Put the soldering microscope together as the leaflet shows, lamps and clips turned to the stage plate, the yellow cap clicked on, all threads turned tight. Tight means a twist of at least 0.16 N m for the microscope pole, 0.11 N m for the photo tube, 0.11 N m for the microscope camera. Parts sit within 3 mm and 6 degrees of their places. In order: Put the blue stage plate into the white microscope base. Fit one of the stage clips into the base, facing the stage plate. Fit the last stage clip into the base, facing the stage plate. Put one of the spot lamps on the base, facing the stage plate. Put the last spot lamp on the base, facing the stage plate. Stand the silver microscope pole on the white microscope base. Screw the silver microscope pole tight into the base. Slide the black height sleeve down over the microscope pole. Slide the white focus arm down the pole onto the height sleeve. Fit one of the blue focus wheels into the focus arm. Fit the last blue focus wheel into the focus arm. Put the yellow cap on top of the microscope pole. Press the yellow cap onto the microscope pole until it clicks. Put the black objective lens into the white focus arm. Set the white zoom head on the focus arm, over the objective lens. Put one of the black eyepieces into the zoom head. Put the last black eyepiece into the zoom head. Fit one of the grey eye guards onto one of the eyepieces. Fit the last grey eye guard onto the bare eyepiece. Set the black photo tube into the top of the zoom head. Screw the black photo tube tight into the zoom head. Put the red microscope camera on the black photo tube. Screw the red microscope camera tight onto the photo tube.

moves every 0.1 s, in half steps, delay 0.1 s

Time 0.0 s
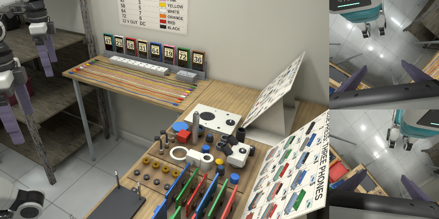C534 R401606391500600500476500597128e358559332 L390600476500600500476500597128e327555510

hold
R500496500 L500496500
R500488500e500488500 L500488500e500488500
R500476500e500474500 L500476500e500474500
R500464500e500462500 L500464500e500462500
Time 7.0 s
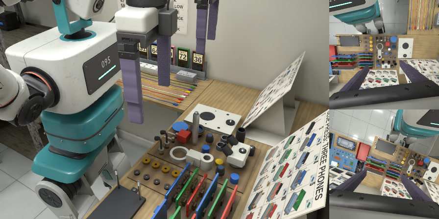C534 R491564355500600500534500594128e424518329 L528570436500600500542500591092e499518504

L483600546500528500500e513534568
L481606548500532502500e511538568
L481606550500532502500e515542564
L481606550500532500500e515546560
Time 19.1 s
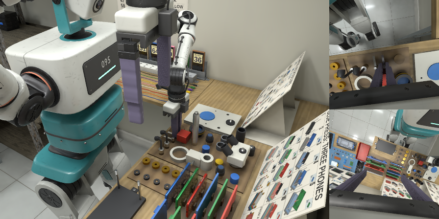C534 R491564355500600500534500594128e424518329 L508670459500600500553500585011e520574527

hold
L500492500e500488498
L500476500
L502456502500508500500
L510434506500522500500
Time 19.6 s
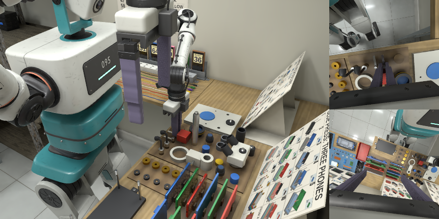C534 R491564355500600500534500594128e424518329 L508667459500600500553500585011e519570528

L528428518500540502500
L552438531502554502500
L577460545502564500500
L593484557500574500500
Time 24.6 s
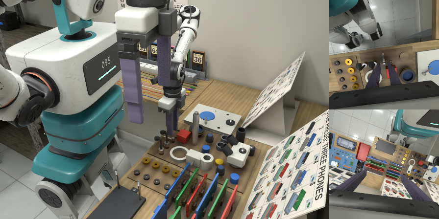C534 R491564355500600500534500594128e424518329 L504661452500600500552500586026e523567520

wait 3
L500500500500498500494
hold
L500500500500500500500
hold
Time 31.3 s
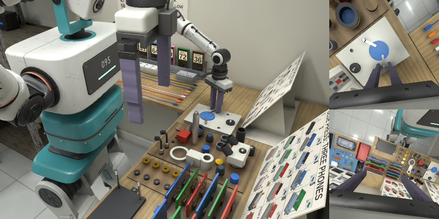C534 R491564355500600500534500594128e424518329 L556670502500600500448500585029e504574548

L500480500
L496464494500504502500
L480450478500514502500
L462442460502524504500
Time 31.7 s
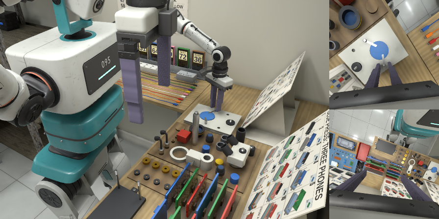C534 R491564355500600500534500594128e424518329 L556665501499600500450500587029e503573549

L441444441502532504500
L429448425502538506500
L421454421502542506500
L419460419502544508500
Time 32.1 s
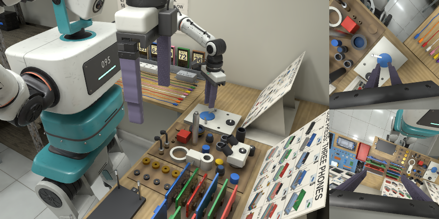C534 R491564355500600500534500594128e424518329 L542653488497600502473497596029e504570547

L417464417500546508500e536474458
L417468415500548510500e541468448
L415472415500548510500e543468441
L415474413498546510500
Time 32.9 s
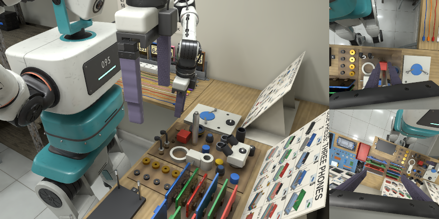C534 R491564355500600500534500594128e424518329 L506641452490599508540497592029e522558518

L457524455498520506500
L476534474498512504500
L490534490498506502500
L498526496
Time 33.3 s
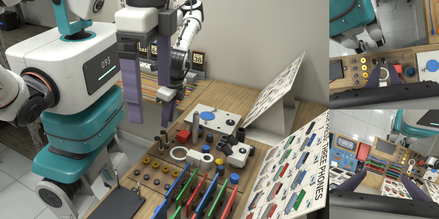C534 R491564355500600500534500594128e424518329 L498646444487599509552499586029e526561508

hold
hold
hold
hold
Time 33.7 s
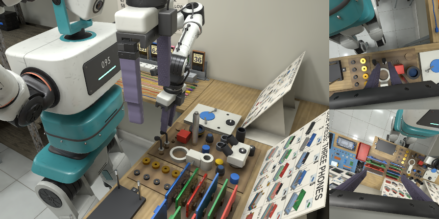C534 R491564355500600500534500594128e424518329 L498649443487599508552500585029e526562508

hold
L500514502
L502532502
L500552500
L500566500e508530484
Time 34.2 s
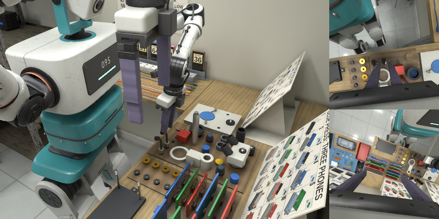C534 R491564355500600500534500594128e424518329 L498653444487599508552500585029e527566507

L500570500
L500562500
L500548500
L500532500
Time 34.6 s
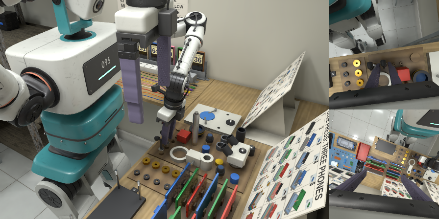C534 R491564355500600500534500594128e424518329 L498667444487599508552500585029e528572504

L500516500
L500504500
hold
hold
hold
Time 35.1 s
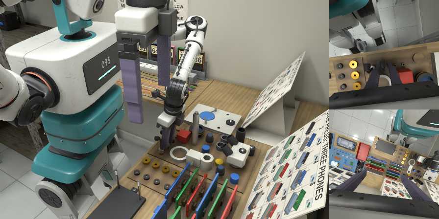C534 R491564355500600500534500594128e424518329 L498671444487599508552500585029e528574504

L500500500500500500481
hold
hold
hold
L500490500
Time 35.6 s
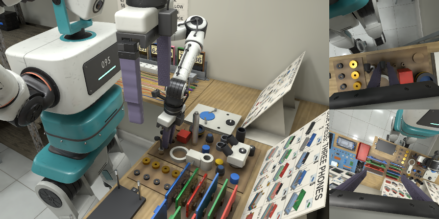C534 R491564355500600500534500594128e424518329 L498671444487599508552500585021e528574504

L500474500
L502460508500504500500
L504454526500508500500
L515454552500512500500e481468562
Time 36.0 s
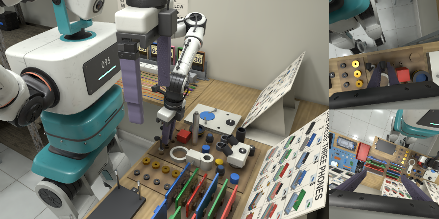C534 R491564355500600500534500594128e424518329 L499663446488599508554500584021e527570508

L529460582500518500500e465472594
L547468597500524500500e451484615
L565476601502528500500e445496609
L585482591502530500500e449502585
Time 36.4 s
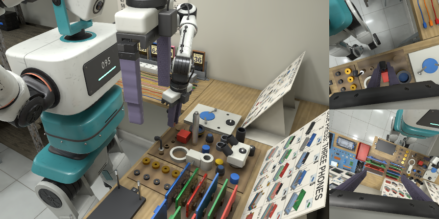C534 R491564355500600500534500594128e424518329 L508656465489599509568501574021e517566531

L603490575502530500500e465502550
L617498551504530498500
L626506525504530498500
L624512501502530498500
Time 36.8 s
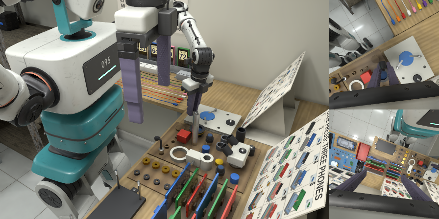C534 R491564355500600500534500594128e424518329 L532655477491599512582501557021e514567536

L618520481500528498500
L598530471502522498500e539506436
L570538471502516498500e533508440
L542540480500510498500
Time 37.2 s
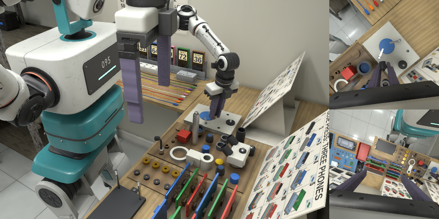C534 R492564355500600500534500594128e424518329 L552660472492599514590501543021e522568524

L520536490
L506526496500502498500
hold
hold
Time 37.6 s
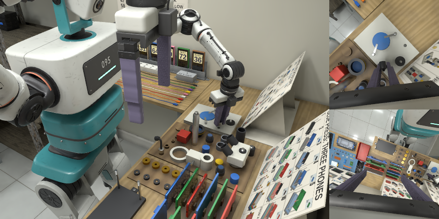C534 R491564355500600500534500594128e424518329 L555666471494599514591500540021e523571521

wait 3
L500502498
L500506498
L500508498
L500506498
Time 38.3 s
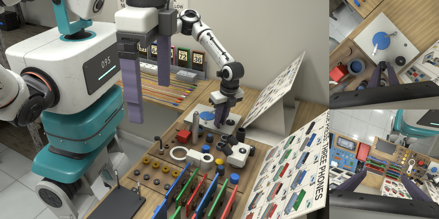C534 R491564355500600500534500594128e424518329 L555667471494599514591500541021e523572520

L500506498
L500506500
L500506500
L500504500
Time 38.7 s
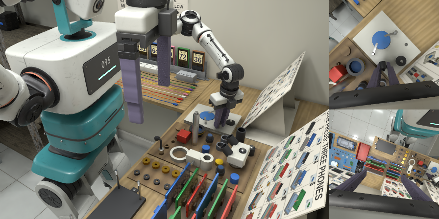C534 R491564355500600500534500594128e424518329 L555668470494599514591500541021e523572520

L500506500
L500510500
L500508500
L500504500
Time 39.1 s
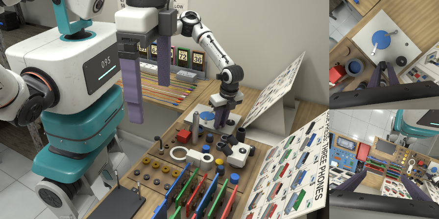C534 R491564355500600500534500594128e424518329 L555670470494599514591500541021e524573520

hold
hold
L500500500500502500513
hold
hold
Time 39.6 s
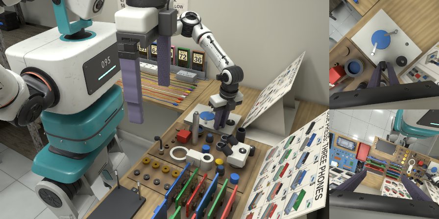C534 R491564355500600500534500594128e424518329 L555670470494599514592500540021e524573520

hold
hold
hold
L500492500
L502478496
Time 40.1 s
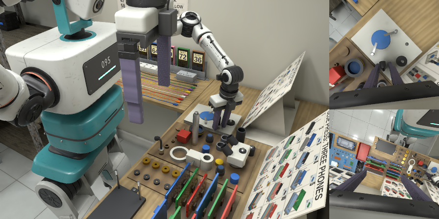C534 R491564355500600500534500594128e424518329 L555670470494599514592500540034e524573520

L504454492
L504430490498504500500
L498408484496522502500e492458506
L486396476494552506500e490454506
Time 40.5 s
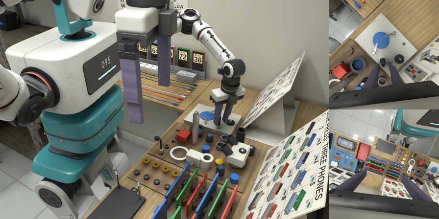C534 R491564355500600500534500594128e424518329 L555658469494599513593500537034e522567521

L468396466492576508500e490458504
L446410459492586508500
L427430453492590508500
L415450453492592508500
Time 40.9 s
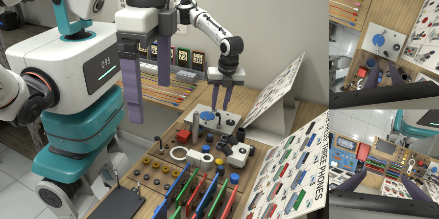C534 R491564355500600500534500594128e424518329 L547637461496599510598506481034e520559522

L409466453492592508500e498484496
L409478453492592508500e502484486
L407488453492592506500e506490480
L405498453492592504500e510496474
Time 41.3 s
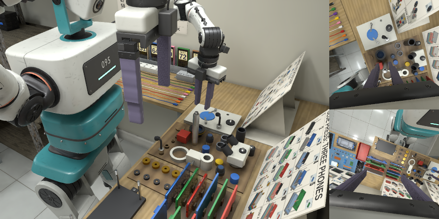C534 R491564355500600500534500594128e424518329 L527630451498600507562507422034e521556520

L403506453492592504500e514500464
L401514453494592504500e519506452
L403528453494588504500e521510442
L411546457494582502500e521516434
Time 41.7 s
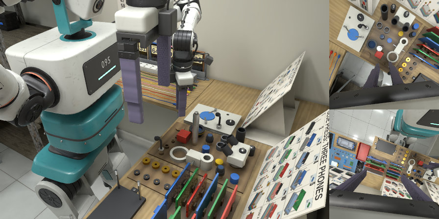C534 R491564355500600500534500594128e424518329 L506632441500600503497503400034e524557509

L430558467494570502500e517526440
L458564480496554502500
L482556492496534500500
L494540498
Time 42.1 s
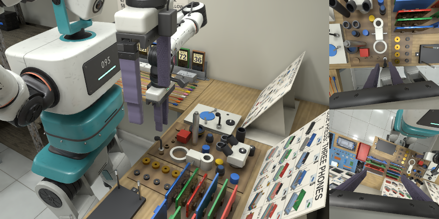C534 R491564355500600500534500594128e424518329 L493645435500600501451501413034e528563499

L498524500
hold
L500502500
L502500500500500500500
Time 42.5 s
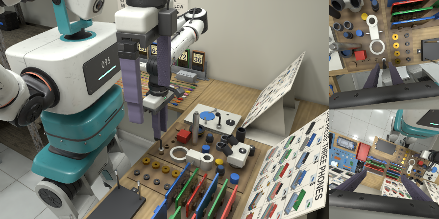C534 R491564355500600500534500594128e424518329 L493649435500600500448500414034e528565499

hold
L500500500
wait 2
L502514500500500500495
L502530500500502500500
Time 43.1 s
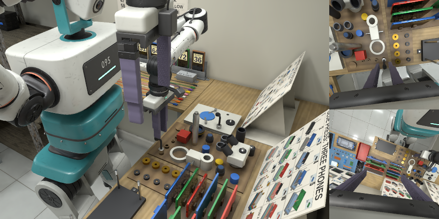C534 R491564355500600500534500594128e424518329 L493650435500600500448500414034e528566499

L502550502
L500566502
L500570500
L500562500
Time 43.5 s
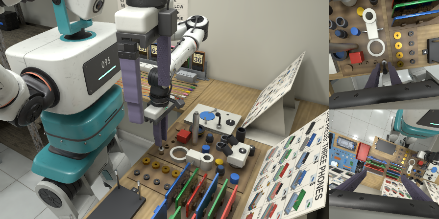C534 R491564355500600500534500594128e424518329 L493663435500600500448500415029e529574497

L500546500e502520492
L500530500
L500514500
hold
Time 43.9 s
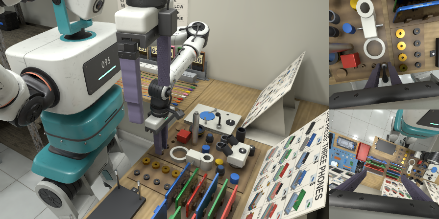C534 R491564355500600500534500594128e424518329 L493670435500600500447500415029e529578495

L500500500
hold
hold
L500500500500500500481
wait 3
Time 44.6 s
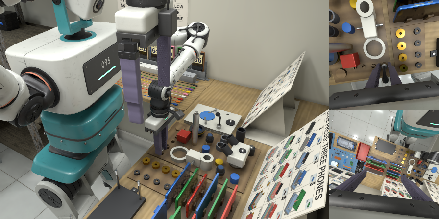C534 R491564355500600500534500594128e424518329 L493670435500600500448500415021e529578495

hold
hold
L500490500
L500474500
L504452502500498500500
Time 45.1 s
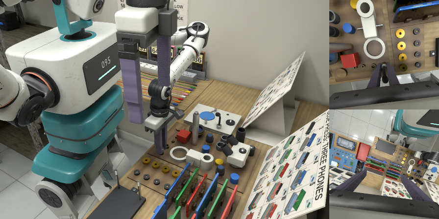C534 R491564355500600500534500594128e424518329 L493668435500600500448500415021e529576496

L508428506500494500500
L522410516502490500500
L540402532502486500500
L559408547500484502500
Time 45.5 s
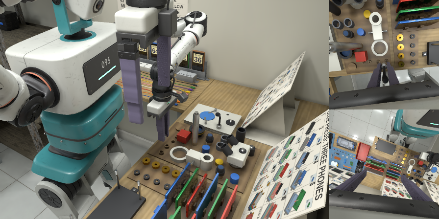C534 R491564355500600500534500594128e424518329 L498650438500600500454500411021e527566506

L573422559500482502500
L585440567502482500500e459480598
L591456573502482500500
L595472575502480500500
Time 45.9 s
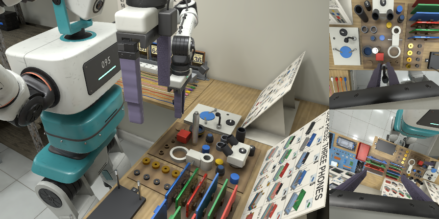C534 R491564355500600500534500594128e424518329 L515636452499600499466499406021e518562528

L599486577502480498500
L601498579502480498500
L599510579502480498500e472516540
L597522577502480498500e478514530
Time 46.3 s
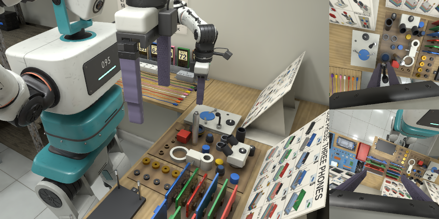C534 R491564355500600500534500594128e424518329 L537634469499600500481499402021e511566540

L597532575502480498500e488514516
L595546573502480498500e494518510
L591556571502482498500e500520504
L583566565502482498500e506518496
